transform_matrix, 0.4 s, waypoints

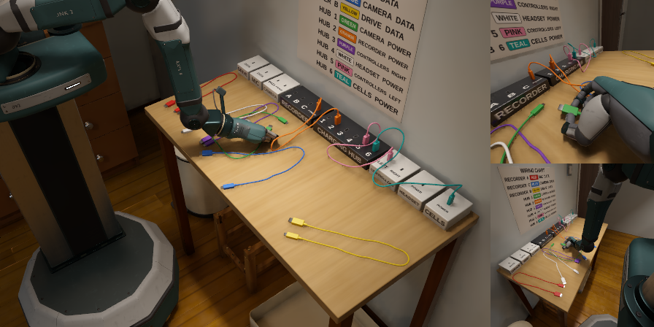R 318 553 7, -20 74 -64, 96 29 2, 4, tips 17 33 106, 18 60 107, 6 45 63. Base. Camera 1191 -76 897, -62 39 -68, 57 82 -5
matrix: -0.200 0.958 -0.204 0.318 0.610 0.285 0.739 0.553 0.767 0.024 -0.642 0.007; gripper: 0.004; thumb: 0.017 0.033 0.106; index: 0.018 0.060 0.107; middle: 0.006 0.045 0.063
base: 0.000 0.000 0.000

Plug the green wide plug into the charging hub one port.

matrix: -0.422 0.890 -0.170 0.318 0.668 0.432 0.606 0.553 0.613 0.142 -0.777 0.047; gripper: 0.000; thumb: 0.018 0.040 0.104; index: 0.020 0.051 0.103; middle: 0.006 0.044 0.063
